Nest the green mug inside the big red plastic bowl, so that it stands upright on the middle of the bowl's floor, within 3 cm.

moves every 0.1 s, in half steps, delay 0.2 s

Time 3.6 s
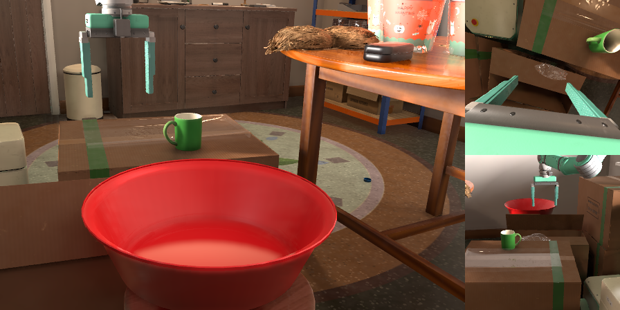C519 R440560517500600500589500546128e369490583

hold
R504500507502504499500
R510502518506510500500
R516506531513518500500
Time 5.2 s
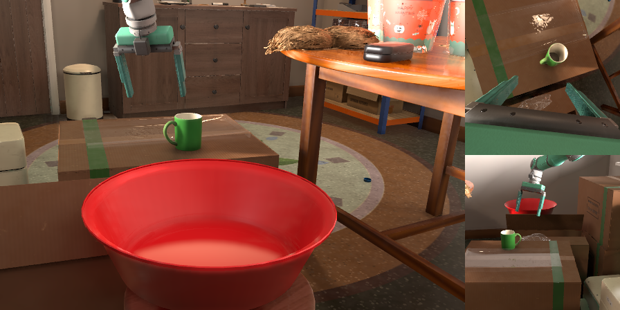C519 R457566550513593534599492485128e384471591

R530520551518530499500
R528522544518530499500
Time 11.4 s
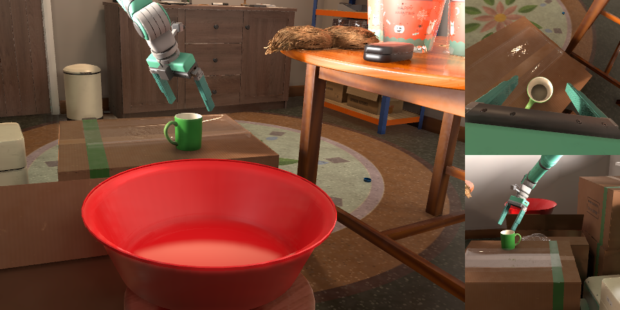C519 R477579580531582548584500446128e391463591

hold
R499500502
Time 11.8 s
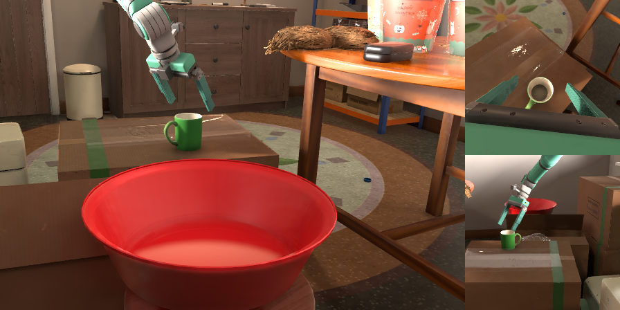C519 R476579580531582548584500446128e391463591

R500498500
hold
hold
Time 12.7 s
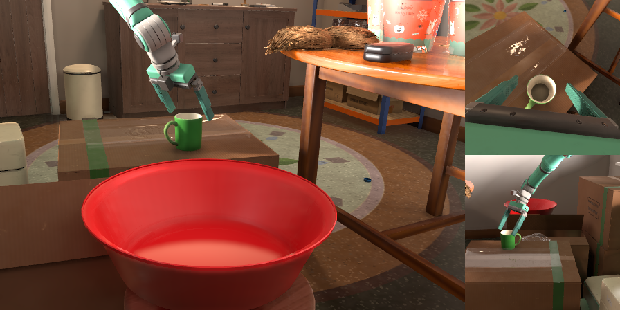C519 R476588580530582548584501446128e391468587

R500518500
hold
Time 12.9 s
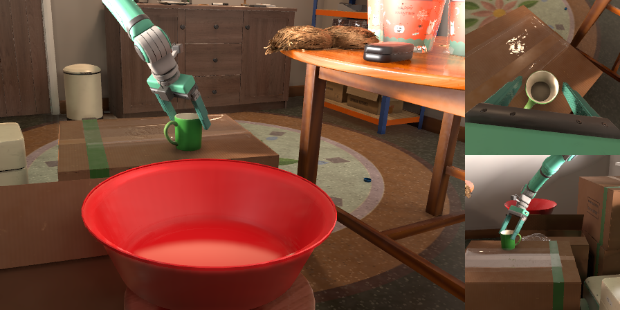C519 R476594580530582548584501446104e392473582

R500500500
R500500500499500498460
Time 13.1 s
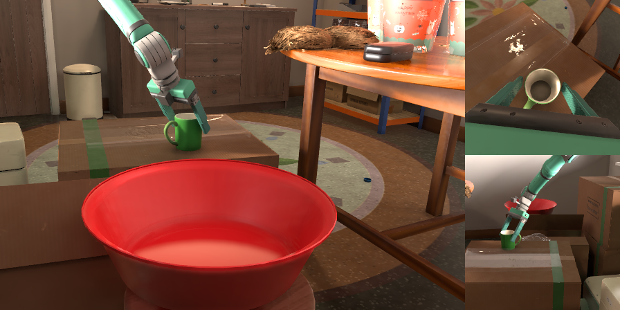C519 R476596580530582548584501446104e392473582

R500500500499500498460
R500498500500500500460
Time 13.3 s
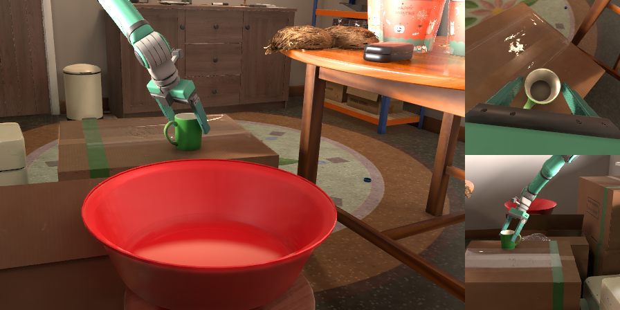C519 R476596580530582548584500446104e392473582

R500498500501500502490
R500498500500500500490
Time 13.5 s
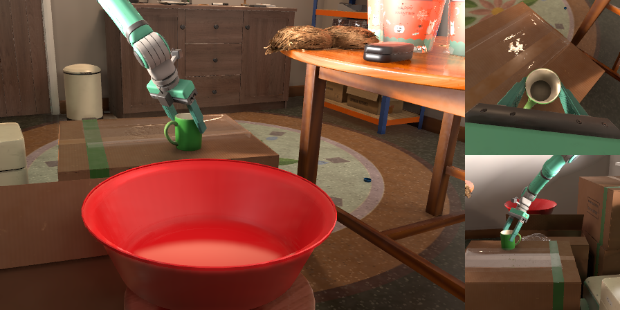C519 R476596580531582548584500446078e391473582

R498498501500500500490
hold
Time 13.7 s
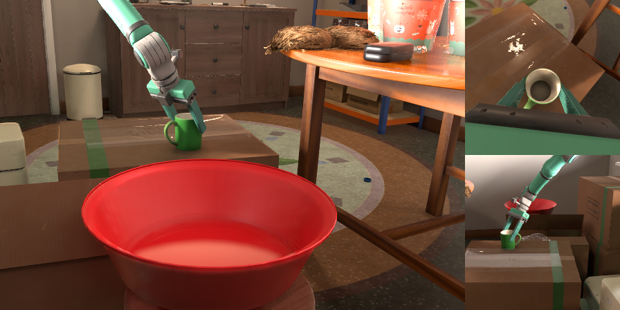C519 R476596580531582548584500446078e391473582

R500498500
hold
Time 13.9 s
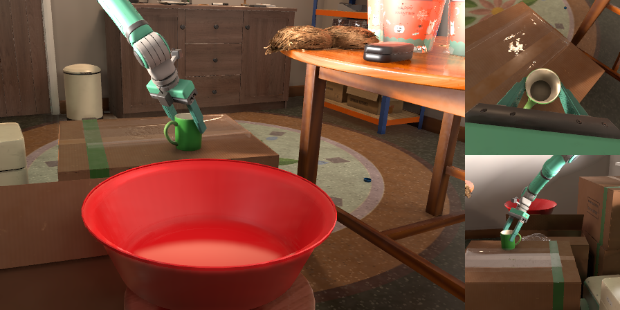C519 R476596580531582548584500446078e391473582

hold
hold
hold
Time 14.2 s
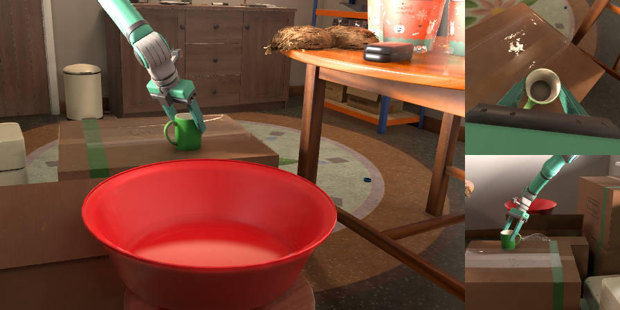C519 R476596580531582548584500446078e391473582

hold
R501498498
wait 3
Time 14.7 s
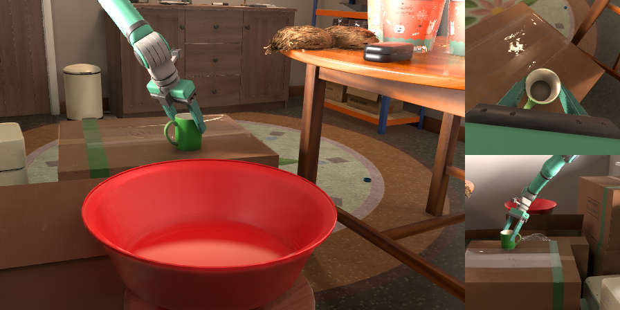C519 R476596580531582548584500446078e392473582

R500480500
R500460500
R500442500
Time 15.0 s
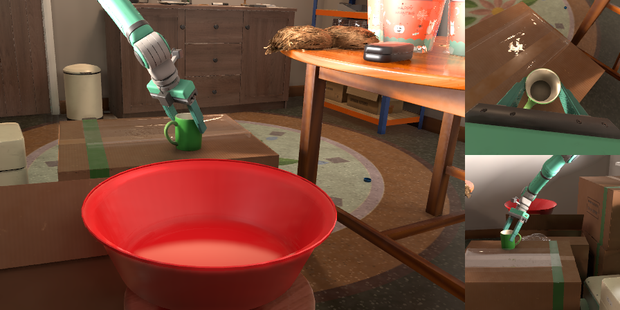C519 R476595580531582548584500446078e391472583

R499432498
R500436500
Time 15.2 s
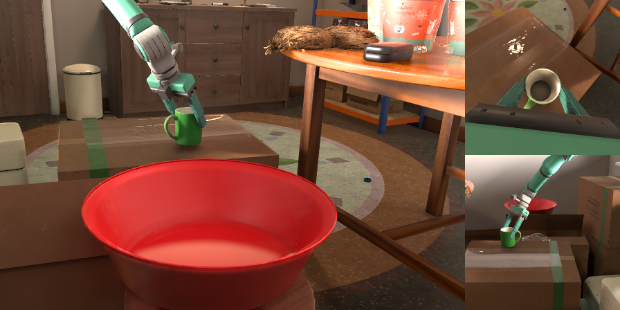C519 R476590580531582548584500446078e391471584

R500452500
R499474498
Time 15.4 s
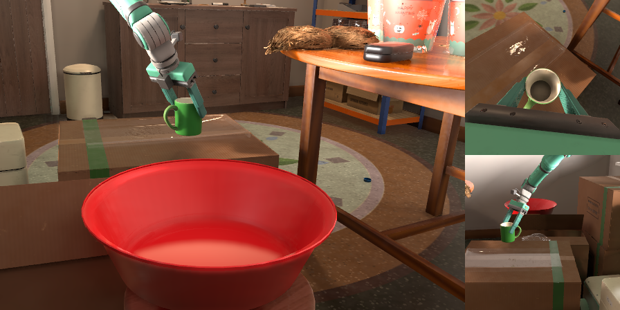C519 R476583580531582548584500446078e391466588

hold
R500498500
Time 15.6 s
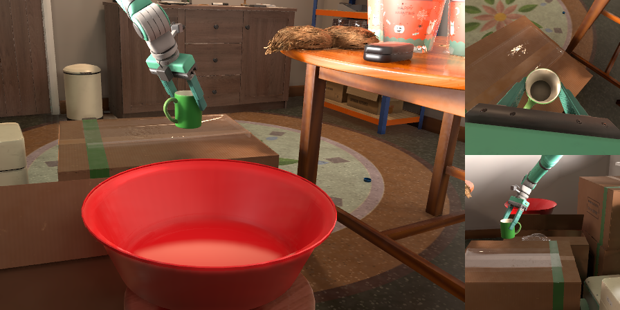C519 R476578580531582548584500446078e391463591

hold
hold
hold
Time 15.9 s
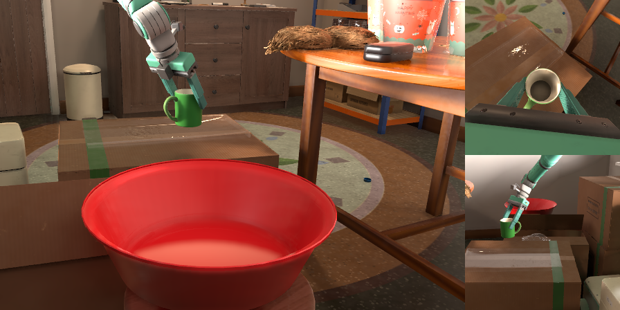C519 R476578580531582548584500446078e391463591

hold
R500500500
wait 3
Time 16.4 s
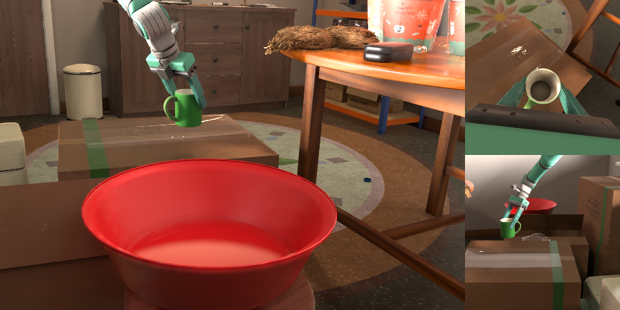C519 R476578580531582548584500446078e391463591

R504480478500506500500
R508460456500512500500
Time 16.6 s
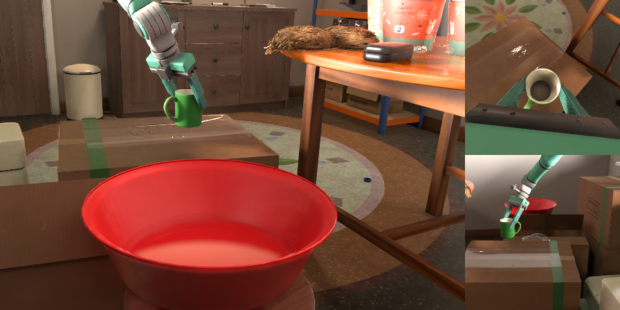C519 R476578580531582548584500446078e391463591

R510444436500518500500
R514436423500522500500e516470504
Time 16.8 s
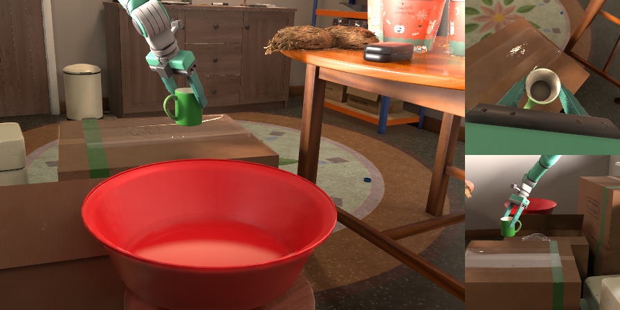C519 R477574575533582547582500442078e392460592

R515438412500524500500
R516446407500524500500
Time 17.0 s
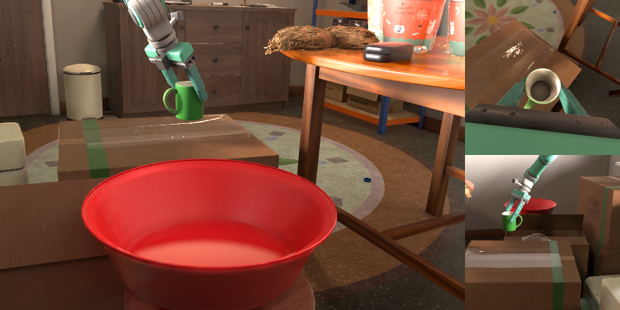C519 R478569569536582544578500437078e393459592

R516456401500524500500e523498480
R517464399500524500500e515518474
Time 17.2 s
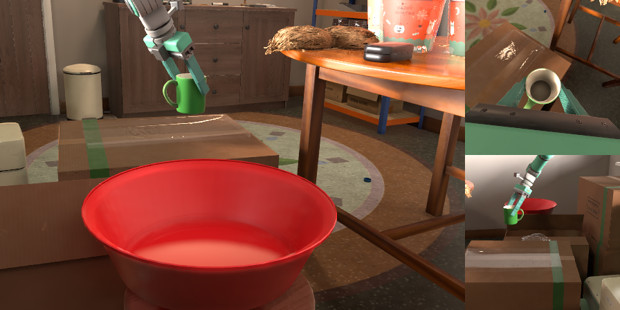C519 R480563559540582541572500430078e395455592

R516474395500524500500e524514468
R516484393500524500500
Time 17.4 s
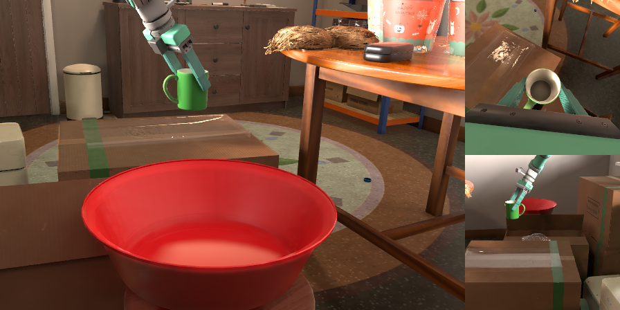C519 R482558548543582537565500424078e398455590

R515492391499524498500
R515496391499524498500
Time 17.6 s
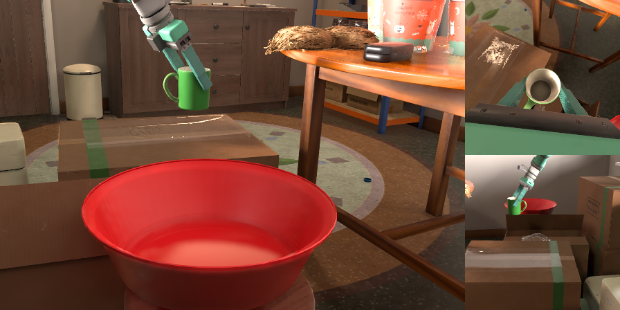C519 R484556537546582533558500418078e400456587

R515498391500524500500
R516498393500524500500
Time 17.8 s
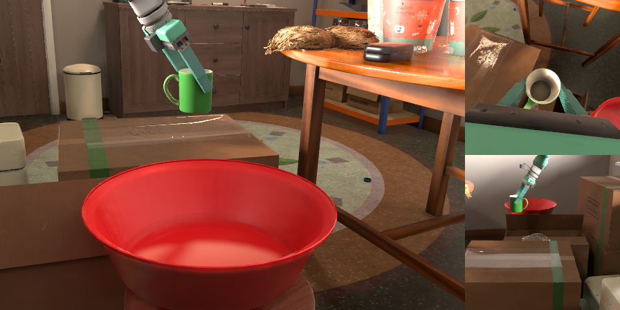C519 R486555522550582528548500412078e407457578

R515498391500524500500
R517498390498526501500
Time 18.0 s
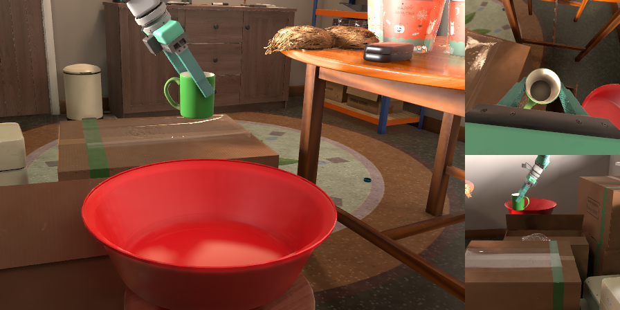C519 R487556513552582525542501409078e409457575

R517498390498524501500
R515496391500524500500
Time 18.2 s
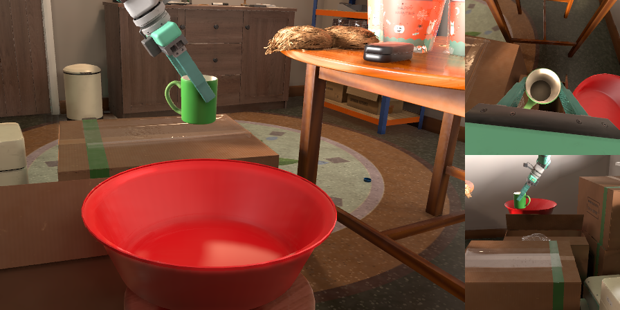C519 R489556501554582520533501406078e413457569

R513498392500524500500
R513498392499524498500
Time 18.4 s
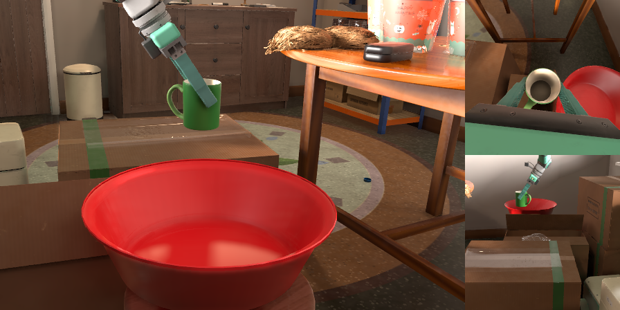C519 R491556489555582514525500403078e417457562

R515496391499524498500
R515496391500526500500
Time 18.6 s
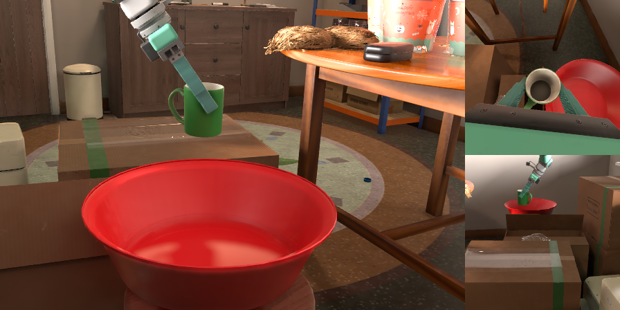C519 R493556477556582509516500401078e421456554

R513498392498526501500
R511502390498524501500
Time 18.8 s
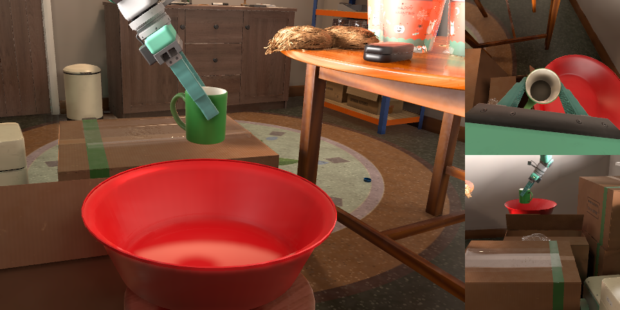C519 R495555462557582503504501400078e425456542

R513510392500524500500e508508422
R512522396500524500500
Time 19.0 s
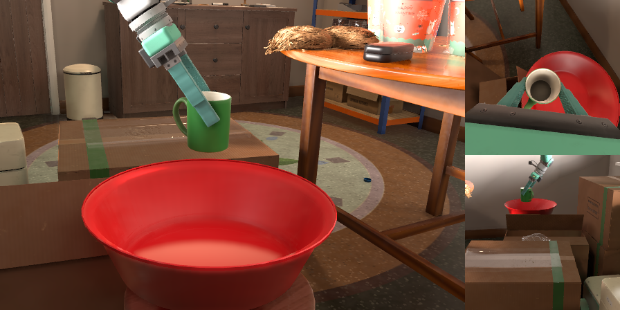C519 R496556453557582498497500400078e426455538

R510544407499524498500
R509562418498524499500
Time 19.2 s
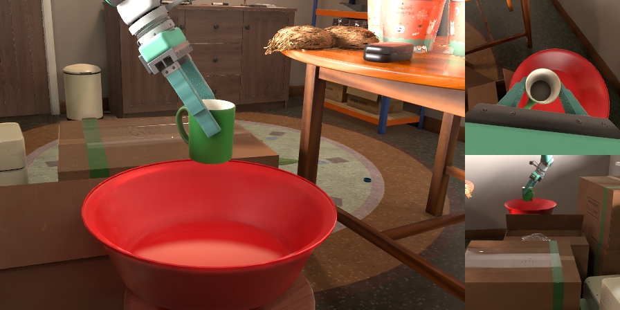C519 R498558441556582493488500401078e427456529

R506580438498524501500
R504586457500524500500
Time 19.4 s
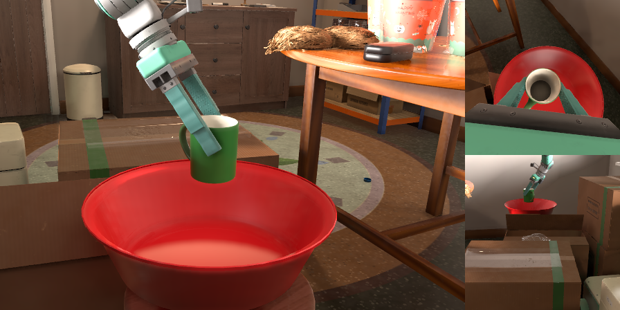C519 R499563431556582488479500402078e427458520

R501576475499520498500
R501556489499514498500
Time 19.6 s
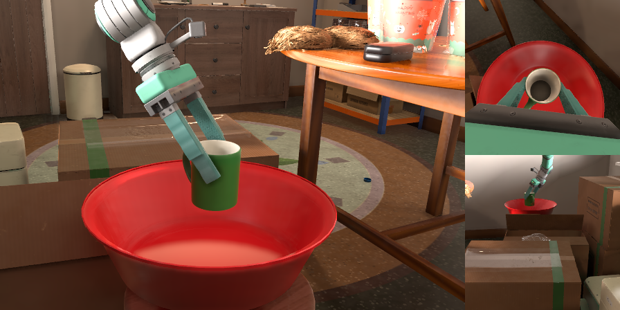C519 R500575423554582481468500405078e423464508

R499530498500508500500
hold
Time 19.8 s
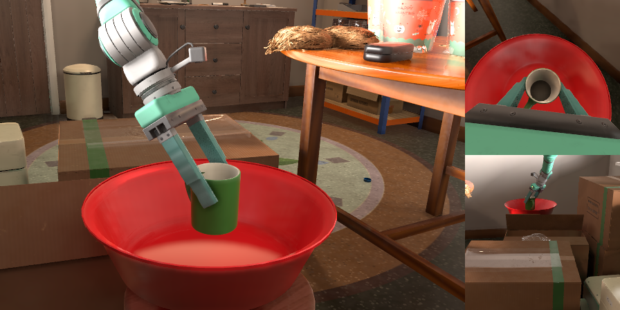C519 R500580422553582479463500407078e422466506

hold
hold
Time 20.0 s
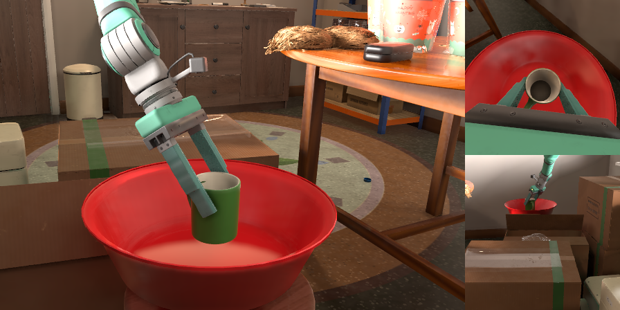C519 R500583422553582477461500408078e421468504

R499522498
R499546496
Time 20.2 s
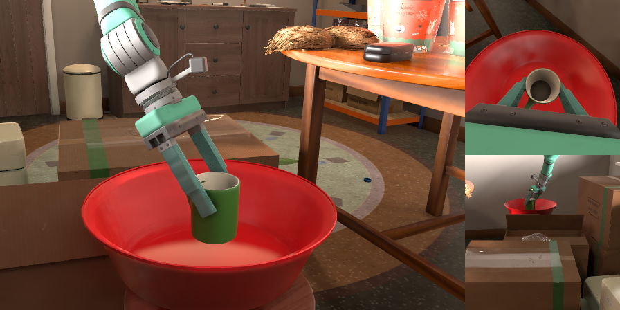C519 R500583422553582477461500408078e421468504

R496552495
R499544496
